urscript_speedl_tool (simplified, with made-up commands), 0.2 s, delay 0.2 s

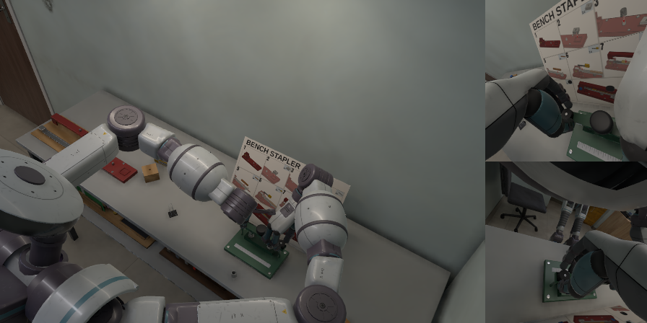R 146 1137 764, -1 100 -1, -87 -2 -49, 24, tips 22 37 154, 34 80 154, 9 83 154. L 16 1137 854, 0 100 1, 7 1 -100, 22, tips 22 -37 153, 33 -79 155, 9 -79 155. Base. Camera 1250, 1 71 71, 100 -1 0

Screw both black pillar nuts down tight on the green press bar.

right: speedl(in_tool([0.002, -0.003, 0.001, 0.00, -0.01, 0.66]), a=5)
right: rq_move(232)
right: set_thumb([0.007, 0.064, -0.019])
right: set_index([-0.004, -0.011, -0.008])
right: set_middle([0.000, -0.031, -0.010])
left: speedl(in_tool([0.000, 0.003, 0.004, 0.00, 0.02, 0.67]), a=5)
left: rq_move(246)
left: set_thumb([0.010, -0.071, -0.018])
left: set_index([-0.003, 0.009, -0.009])
left: set_middle([-0.004, 0.039, -0.012])
set_base([0.000, 0.000, 0.00])
